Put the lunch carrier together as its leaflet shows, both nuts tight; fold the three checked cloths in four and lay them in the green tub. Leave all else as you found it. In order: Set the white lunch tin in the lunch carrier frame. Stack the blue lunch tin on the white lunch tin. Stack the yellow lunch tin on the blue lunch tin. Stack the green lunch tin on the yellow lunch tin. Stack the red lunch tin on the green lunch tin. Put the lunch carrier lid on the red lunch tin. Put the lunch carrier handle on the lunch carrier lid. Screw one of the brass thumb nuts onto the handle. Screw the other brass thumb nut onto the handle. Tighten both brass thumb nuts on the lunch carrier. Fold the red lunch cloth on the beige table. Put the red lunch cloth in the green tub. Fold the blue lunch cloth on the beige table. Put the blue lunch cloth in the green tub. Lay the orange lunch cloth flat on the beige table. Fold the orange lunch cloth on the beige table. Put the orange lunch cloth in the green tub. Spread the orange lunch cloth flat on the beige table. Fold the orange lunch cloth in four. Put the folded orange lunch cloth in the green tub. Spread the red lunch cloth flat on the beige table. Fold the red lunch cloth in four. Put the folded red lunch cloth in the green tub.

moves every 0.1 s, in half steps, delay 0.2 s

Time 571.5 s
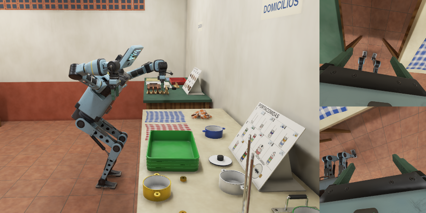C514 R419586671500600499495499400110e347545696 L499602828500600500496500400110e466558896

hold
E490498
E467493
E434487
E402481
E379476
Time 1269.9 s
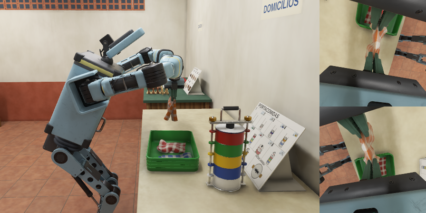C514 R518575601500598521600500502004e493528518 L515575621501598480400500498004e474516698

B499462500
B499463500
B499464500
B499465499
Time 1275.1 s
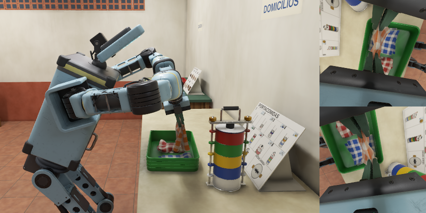C514 R524585523525595521597475500004e488533438 L522587543524595479403525500004e482516625

L500500500
hold
hold
hold
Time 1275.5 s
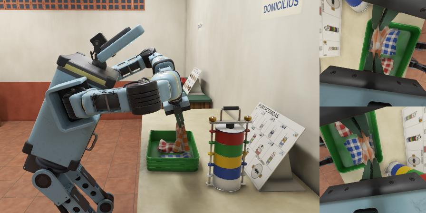C514 R524586522525595520597474500004e488533438 L522587543525595479403526500004e483515624

R500500500
hold
hold
hold
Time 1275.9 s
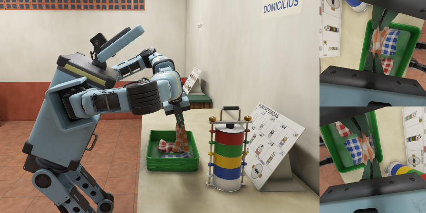C514 R524586522525595520597474500004e488533438 L522587543525595479403526500004e483515624

R502504500 L502504500
R504510500 L504510500
R508518501e502504500 L508518501
R512524501e502502500 L512522501
R516528502 L516528502
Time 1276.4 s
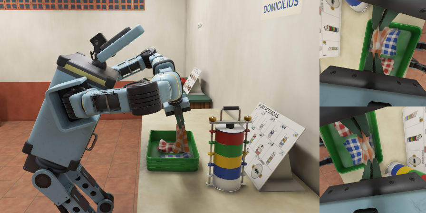C514 R525588522525595520597474500004e488534438 L523589543525595479403526500004e483517624

R518530502 L520532502
R522530500 L524530502
R526526500 L524526500
R526522500 L526522500e507516493
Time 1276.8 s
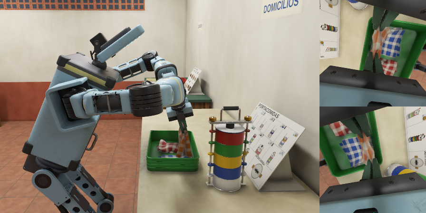C514 R529594522525595520597474500004e490537439 L527596543525595479403526501004e485522623

R524520500 L524522500e507516491
R518522500 L518522500e505512492
R510522499 L510522501
R496518500 L496518500
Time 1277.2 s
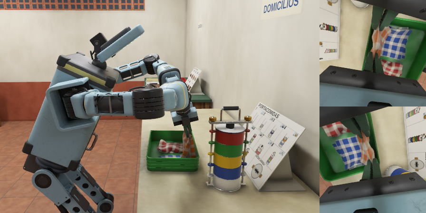C514 R534598523525595520597474500004e491538441 L532600543525595479403526500004e487524621

R484516500 L486516501
R476512500502500498500 L476512500498500498500
R470510499 L472510501
R468510501500500498500 L468510501500500498500
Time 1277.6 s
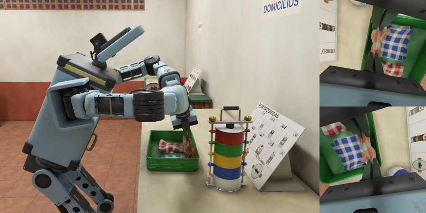C514 R532603523526594521596474500004e491541440 L530604543526594479404526500004e487526621

R466512501 L466512501
R466514499500500496500 L466516501500500498500e496488500
R468518499 L468518499500500496500
R468522499500500498500e498502500 L470520499500500496500
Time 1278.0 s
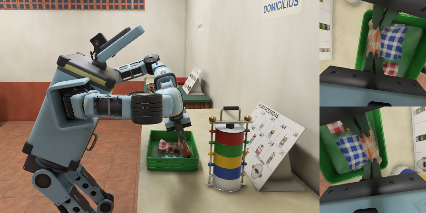C514 R524605523528594521596472500004e490542438 L522607543527594479404528500004e486524622

R470522501498500498500e500502498 L470522501500500496500
R470522501500500496500e498510498 L468526501
R468526501500500496500 L468526499500500496500
R470522499500500496500 L470522499
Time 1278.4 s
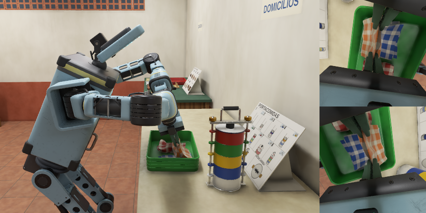C514 R519610523529593521595470500004e489543437 L516611543529593479405530501004e486523621

R468526499500500498500 L472526501500500498500
R472522499500500496500 L474522501500500496500
R474524500 L474524501500500496500
R476524500500500496500 L474524500500500496500
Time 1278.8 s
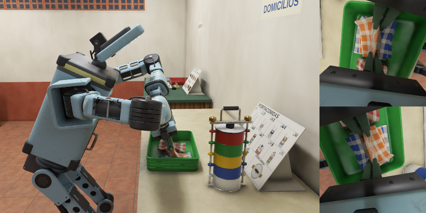C514 R511616523532592521594467500004e489548437 L509617543532592479406533501004e487525620

R474524501 L476526500498500496500
R474524501498500498500 L474526500498500496500
R474524500498500496500 L476524502500500496500
R478520500 L478520500
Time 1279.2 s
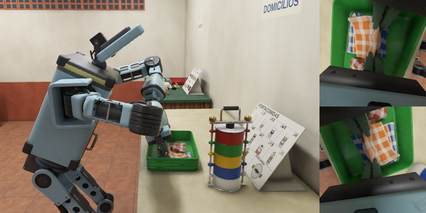C514 R506621523535592521594465500004e489552437 L503622543535591479407536500004e488529619

R482516500500500498500 L482516500500500498500
R486512501e504506504 L486514501e503506492
R490508501e504502502 L492508501500500498500
R496504500e502498502
